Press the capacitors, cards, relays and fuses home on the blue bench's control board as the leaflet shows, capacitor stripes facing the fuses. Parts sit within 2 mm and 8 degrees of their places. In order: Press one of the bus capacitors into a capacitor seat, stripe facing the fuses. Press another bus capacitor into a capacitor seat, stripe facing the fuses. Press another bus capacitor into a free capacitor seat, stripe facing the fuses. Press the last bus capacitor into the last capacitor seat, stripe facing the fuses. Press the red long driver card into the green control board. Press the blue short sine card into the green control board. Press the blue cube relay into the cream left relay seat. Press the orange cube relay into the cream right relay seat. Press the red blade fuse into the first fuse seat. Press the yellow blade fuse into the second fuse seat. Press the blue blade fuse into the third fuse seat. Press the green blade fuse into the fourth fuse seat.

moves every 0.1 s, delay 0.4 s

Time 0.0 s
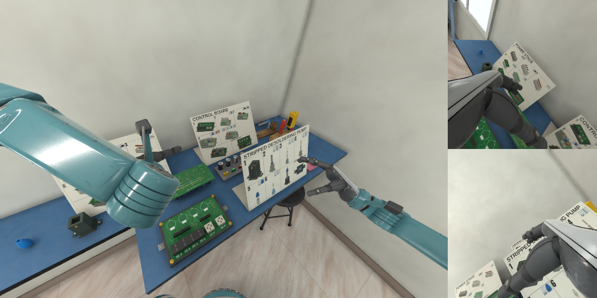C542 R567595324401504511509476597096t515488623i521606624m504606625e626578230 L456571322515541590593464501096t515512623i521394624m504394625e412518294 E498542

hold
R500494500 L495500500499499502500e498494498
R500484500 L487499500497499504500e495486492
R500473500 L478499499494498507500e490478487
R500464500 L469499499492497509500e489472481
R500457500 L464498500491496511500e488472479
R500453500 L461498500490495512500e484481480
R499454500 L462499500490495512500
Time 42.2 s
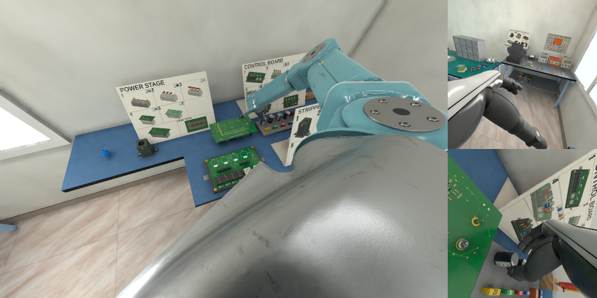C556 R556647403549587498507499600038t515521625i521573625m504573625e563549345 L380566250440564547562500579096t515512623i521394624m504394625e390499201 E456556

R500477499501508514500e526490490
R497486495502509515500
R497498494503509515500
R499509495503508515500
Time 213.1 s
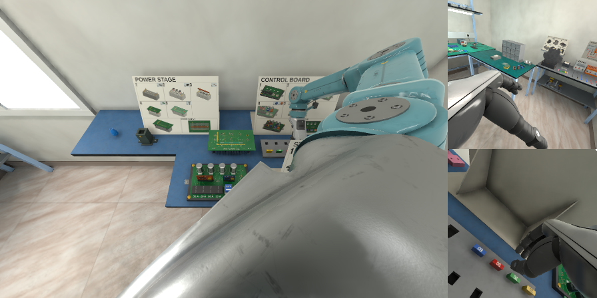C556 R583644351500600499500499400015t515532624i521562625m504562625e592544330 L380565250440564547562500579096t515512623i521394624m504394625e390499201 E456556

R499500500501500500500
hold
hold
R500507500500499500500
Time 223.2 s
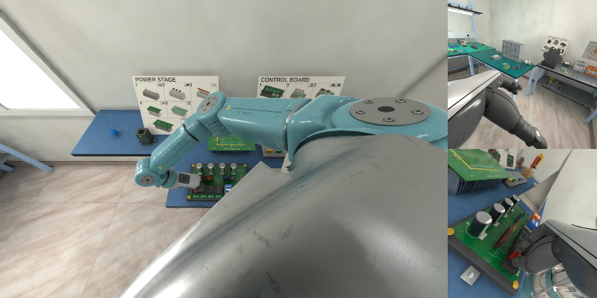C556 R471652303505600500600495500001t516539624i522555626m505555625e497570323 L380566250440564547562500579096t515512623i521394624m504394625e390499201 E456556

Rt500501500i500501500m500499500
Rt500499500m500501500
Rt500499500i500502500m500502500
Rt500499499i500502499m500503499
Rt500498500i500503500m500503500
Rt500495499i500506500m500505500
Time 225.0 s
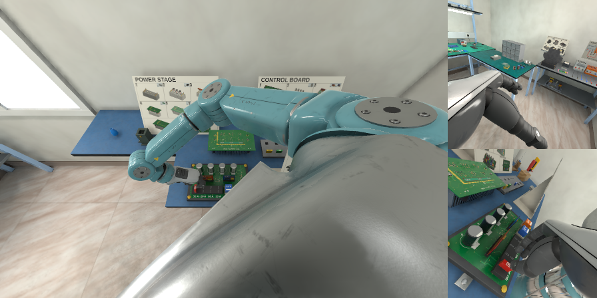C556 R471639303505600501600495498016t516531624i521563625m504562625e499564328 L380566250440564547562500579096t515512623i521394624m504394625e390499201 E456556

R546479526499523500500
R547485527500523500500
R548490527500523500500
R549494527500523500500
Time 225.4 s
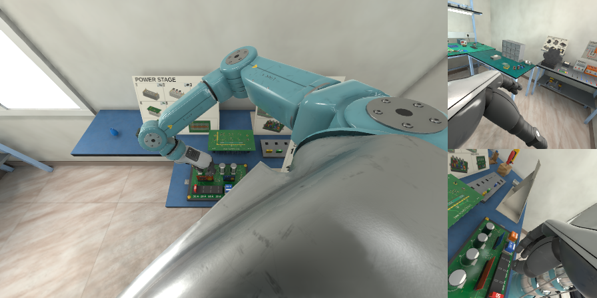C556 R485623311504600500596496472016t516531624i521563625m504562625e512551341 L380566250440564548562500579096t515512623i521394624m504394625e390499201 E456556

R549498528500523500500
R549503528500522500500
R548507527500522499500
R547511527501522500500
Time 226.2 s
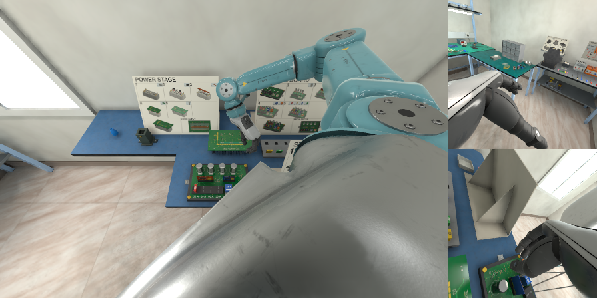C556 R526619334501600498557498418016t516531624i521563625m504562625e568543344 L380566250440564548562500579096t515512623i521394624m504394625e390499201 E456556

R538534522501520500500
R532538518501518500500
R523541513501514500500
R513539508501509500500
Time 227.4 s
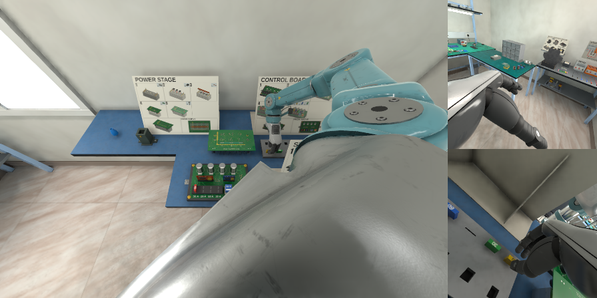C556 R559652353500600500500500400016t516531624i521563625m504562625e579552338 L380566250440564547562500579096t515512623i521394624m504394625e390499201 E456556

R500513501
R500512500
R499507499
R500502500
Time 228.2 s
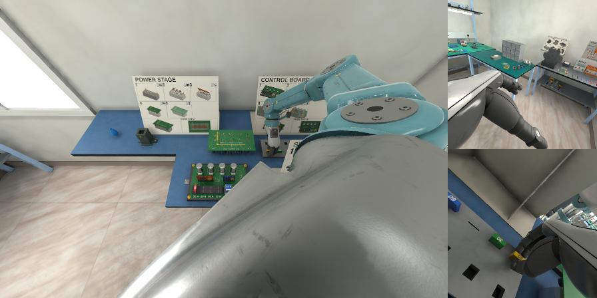C556 R559658353500600500500500400016t516531624i521563625m504562625e576555339 L380566250440564547562500579096t515512623i521394624m504394625e390499201 E456556

Rt500503500i500497500m500497500
Rt500506500i500495500m500495500
Ri500495500
Rt499505500i500494500m500495500
Rt499505500i500494500m500495500
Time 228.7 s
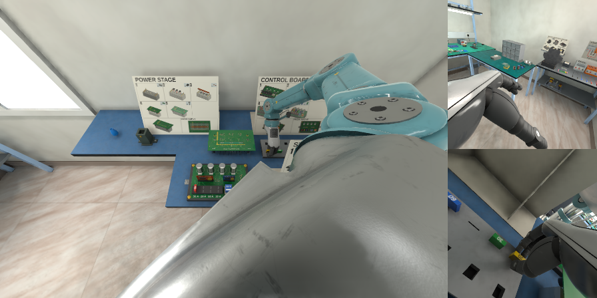C556 R559658353500600500500500400016t516531624i521562625m504562625e575555339 L380566250440564547562500579096t515512623i521394624m504394625e390499201 E456556

Rt499500500i500499500m500497500
Rt501507498i500496498m500499499
Rt502513495i499493497m500498498
R500500500t502518493i499490496m500496497
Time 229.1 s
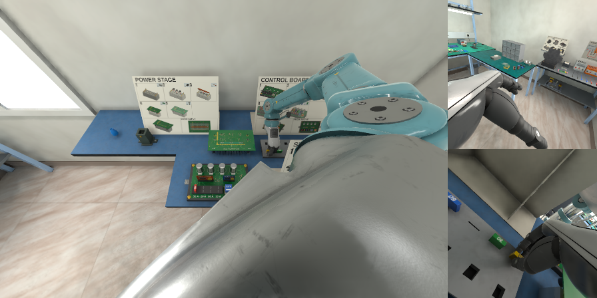C556 R559658353500600500500500400005t515536625i521557626m504557626e575555339 L380566250440564547562500579096t515512623i521394624m504394625e390499201 E456556

R500496500t502516494
R500491500i499489495m500494497
R500487500500500499500
R500485500i499489496
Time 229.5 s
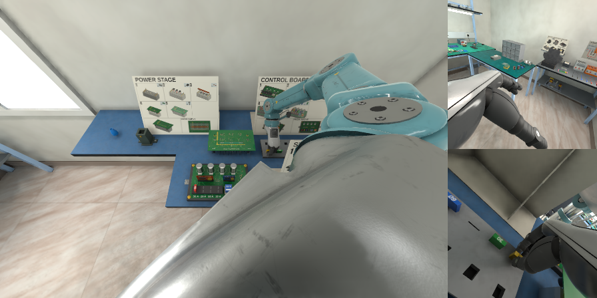C556 R559658353500600500500500400003t515538624i521556626m504556625e575555339 L380566250440564547562500579096t515512623i521394624m504394625e390499201 E456556

R500484500
R500485501
R500491500
hold
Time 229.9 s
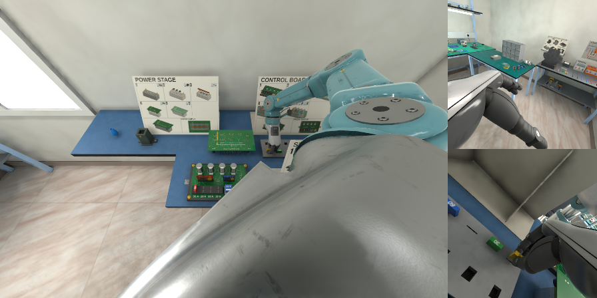C556 R559654353500600500500500400002t515539624i521556625m504556625e577553339 L380566250440564547562500579096t515512623i521394624m504394625e390499201 E456556

hold
hold
R500488500
R498475499500498500500
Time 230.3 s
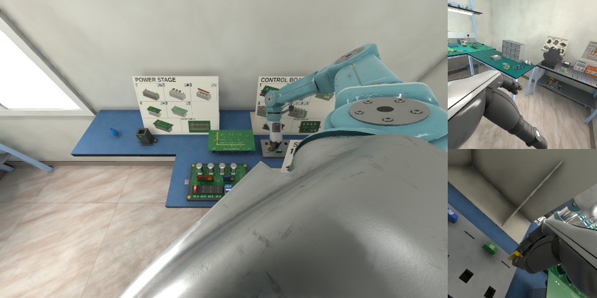C556 R559649353501600500500500400002t515539624i521556626m504556625e580549338 L380566250440564547562500579096t515512623i521394624m504394625e390499201 E456556

R493464496500495500500
R487458492500490500500
R478458486500485500500
R470462481499482500500
R464467478499480499500
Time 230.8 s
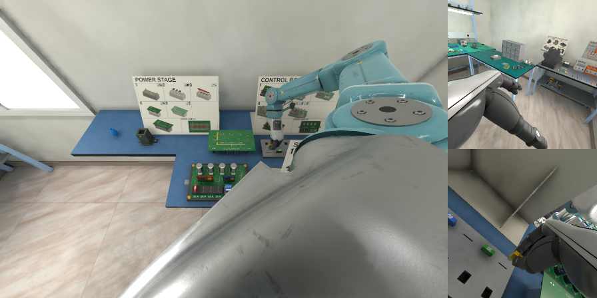C556 R558643353500600500501500400002t515539624i521556626m504556625e583547337 L380566250440564547562500579096t515512623i521394624m504394625e390499201 E456556

R461472477499478499500
R459477475499477499500
R458481473499478500500
R456485472499478500500e459499520
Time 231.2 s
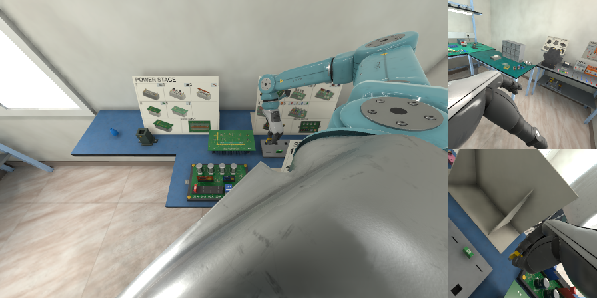C556 R549626347500600500521500402002t515539624i521556626m504556625e587542335 L380566250440564547562500579096t515512623i521394624m504394625e390499201 E456556

R455490472499477499500e452501520
R455494472499477499500e446505517
R455497471499477500500e441505513
R454502472499477500500
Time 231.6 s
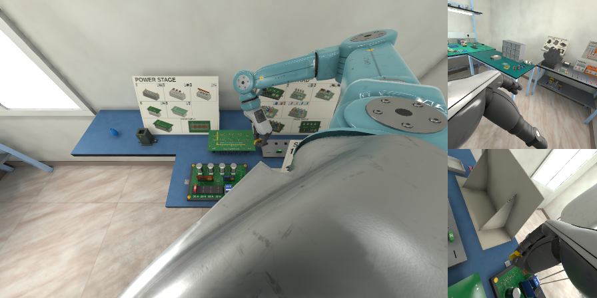C556 R532615336501600500552499415002t515539624i521556626m504556625e578542340 L380566250440564547562500579096t515512623i521394624m504394625e390499201 E456556

R454506472499477499500
R456511472500477500500
R457516473500477500500
R460522474500477500500
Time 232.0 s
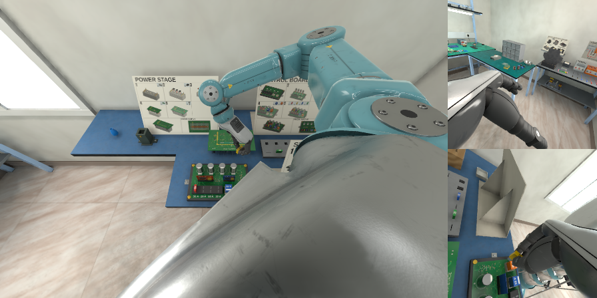C556 R513612324503600500578498438002t515539624i521556626m504556625e555543348 L380566250440564547562500579096t515512623i521394624m504394625e390499201 E456556

R463529476500478500500t501515494m500495498
R469536480500481500500
R476541485500484501500
R487541492500490501500
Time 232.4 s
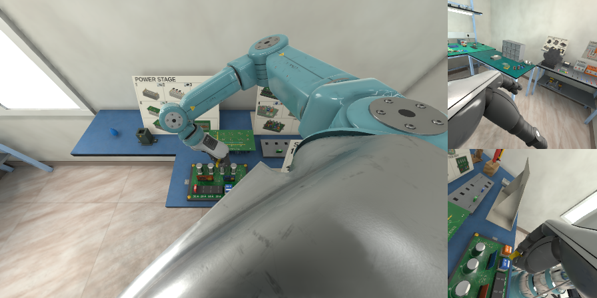C556 R493616312504600501595497468002t515539624i521556626m504556625e526548346 L381565250440564547562500579096t515512623i521394624m504394625e390499201 E456556

R495538497500496501500
R500532500500499501500
R501525501
R500514501
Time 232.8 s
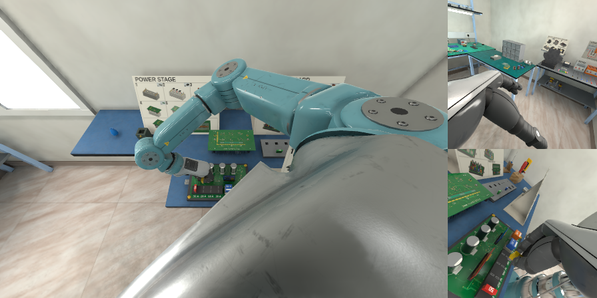C556 R480631304505600502600496497002t515538624i521556626m504556625e506558335 L381565250440564547562500579096t515512623i521394624m504394625e391499201 E456556

hold
hold
hold
R500502500500499499500
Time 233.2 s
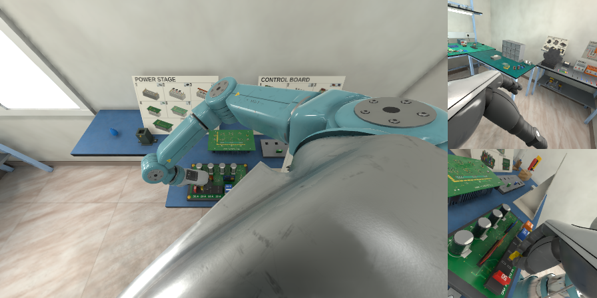C556 R478645303504600502600496500002t515538624i521556626m504556625e503565331 L381565250440564547562500579096t515512623i521394624m504394625e390499201 E456556

R500504499500499498500
R500505499500499498500
R500506500
R500506500500500499500
R500504500
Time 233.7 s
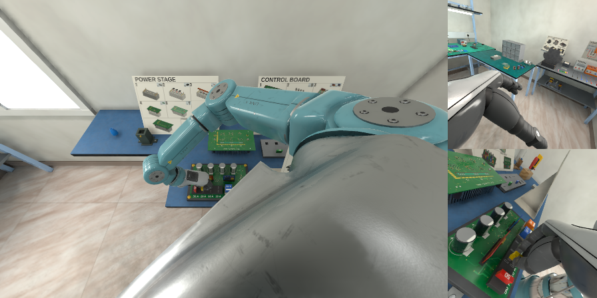C556 R478647303504600502600496501002t515538624i521556626m504556625e503566330 L380565250440564547562500579096t515512623i521394624m504394625e390499201 E456556

R500502500
hold
hold
Rt501518493i499486494m501493497
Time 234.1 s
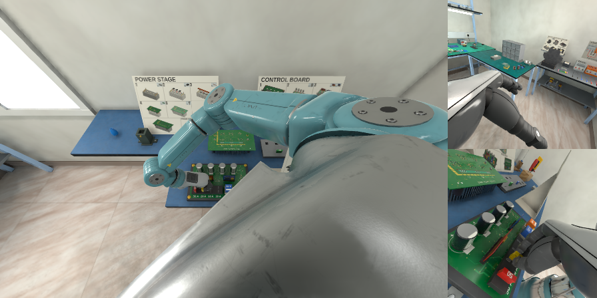C556 R478649303506600502600494502002t515538624i521556626m504556625e502568328 L380565250440564547562500579096t515512623i521394624m504394625e390499201 E456556

R500501500t503527488i499481491m501490495
R500503500t503528487i499480490
R500505500
R500506500
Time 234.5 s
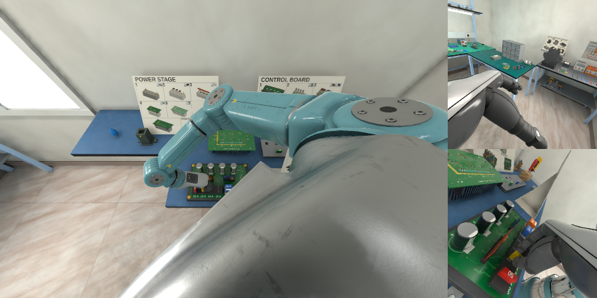C556 R478650303507600502600493502002t515538624i521556626m504556625e502568328 L380565250440564547562500579096t515512623i521394624m504394625e390499201 E456556

R500507500
R500507500
R500508500
R500510501
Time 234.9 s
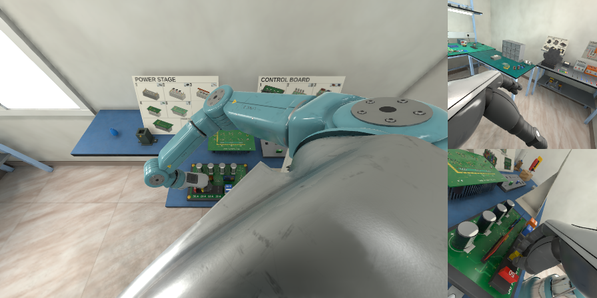C556 R478650303507600502600493502001t515539624i522555625m504555625e501568328 L380565250440564547562500579096t515512623i521394624m504394625e390499201 E456556

R500511501
hold
hold
R501504500
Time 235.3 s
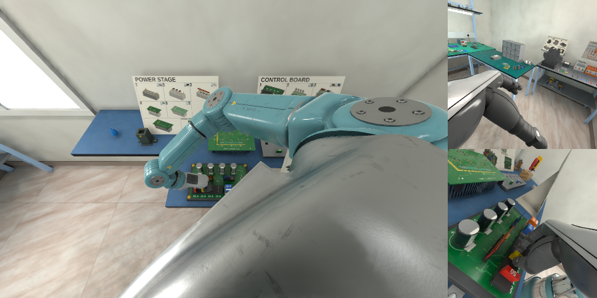C556 R478652303507600502600493501001t515539624i522555625m504555624e501569327 L380565250440564547562500579096t515512623i521394624m504394625e390499201 E456556

R501501500
R500500500
R500499500
hold
Rt503529487i497481492
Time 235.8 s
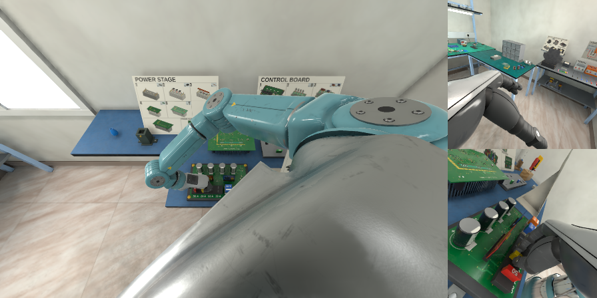C556 R478652303507600502600493502001t515539624i522555625m504555624e501569327 L380565250440564547562500579096t515512623i521394624m504394625e390499201 E456556

R500499500
hold
Rt501522491i495485493m500493497
Rt500508497i497495498m500498499
Rt499500500i500501500m500501500
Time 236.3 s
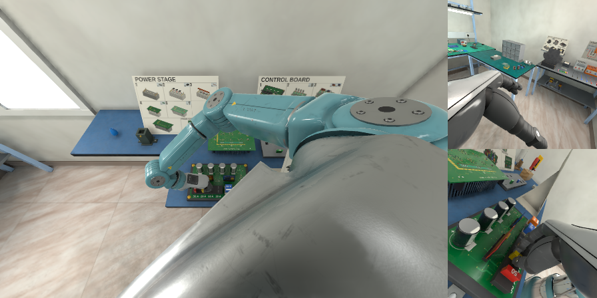C556 R478652303507600502600493502001t516539624i524555625m504555625e501569327 L381565250440564547562500579096t515512623i521394624m504394625e390499201 E456556

Rt500499500i501501500m500501500
Rt500499500i501502500m500502500
Rt500498499i501502499m500502499
Rt500497499i501503499m500503499
Rm500502500
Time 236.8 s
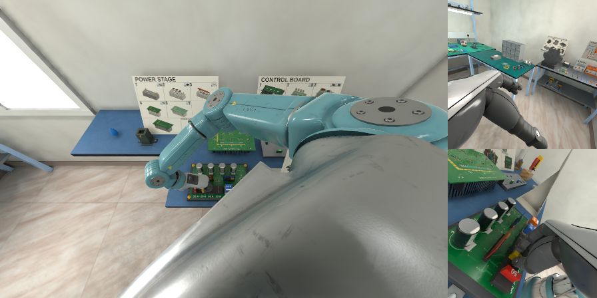C556 R478652303507600502600493502004t516537624i524556626m504556625e501569327 L380565250440564547562500579096t515512623i521394624m504394625e390499201 E456556

R500498500i499502500
R500490500t500499501i497501501
R501481501
R506475503500504500500i498500500
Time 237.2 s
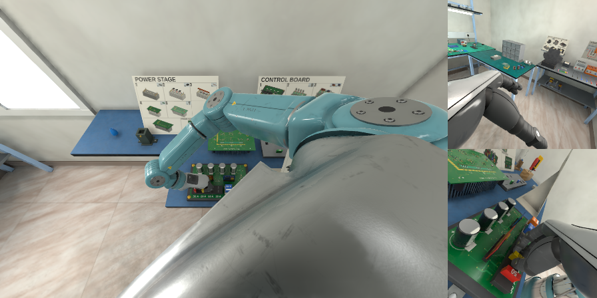C556 R478652303507600502600493502009t516535624i525558625m504559624e501569327 L380565250440564547562500579096t515512623i521394624m504394625e390499201 E456556

R514474506500509500500
R529481512500515500500i499500500
R542489518500519501500i499500500e546487528
R548494520500520501500
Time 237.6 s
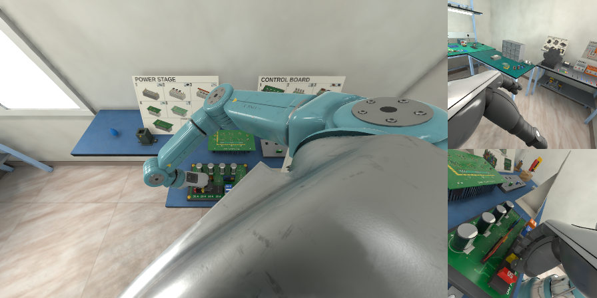C556 R479648303507600502600493502013t515533624i523561626m504560625e502567329 L381565250440564547562500579096t515512623i521394624m504394625e390499201 E456556

R549496521499519500500
R549499521499518500500
R549500521500517500500
R550500520500517500500
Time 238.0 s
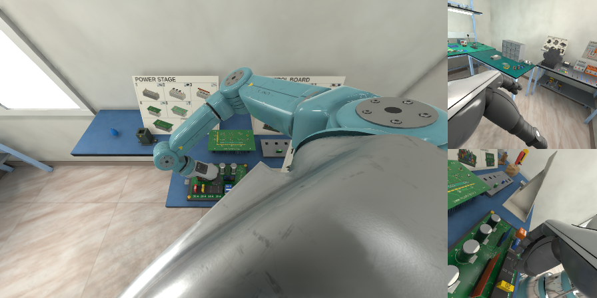C556 R490640308506600501598495482012t515533625i521561626m504560625e516561339 L380566250440564548562500579096t515512623i521394624m504394625e390499201 E456556

R550500520500517500500
R549501521500516501500
R549502521500516501500
R549502520500517500500
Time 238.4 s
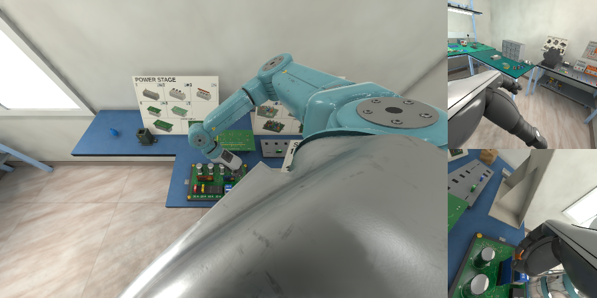C556 R511639317505600500590496456012t515533625i521560625m504560625e541557346 L380566250440564548562500579096t515512623i521394624m504394625e390499201 E456556

R549502520501517500500
R549503521501516500500
R549503521500516500500
R549503521500517500500
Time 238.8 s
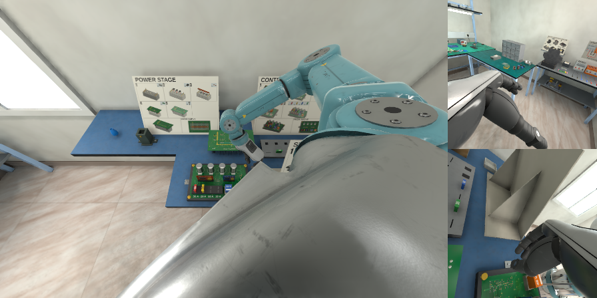C556 R533639326503600498576497435012t515533625i521560625m504560625e566551344 L380566250440564548562500579096t515512623i521394624m504394625e390499201 E456556

R549504521501517500500
R549505520501517500500
R548505520501517501500
R548506520501517500500
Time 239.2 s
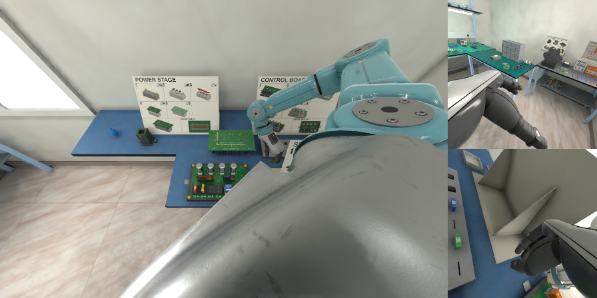C556 R554640334502600498557497418012t515533625i521560625m504560625e584546336 L380566250440564548562500579096t515512623i521394624m504394625e390499201 E456556

R548508521501518500500
R545511519501518500500
R539513516501517500500
R526517511501513500500
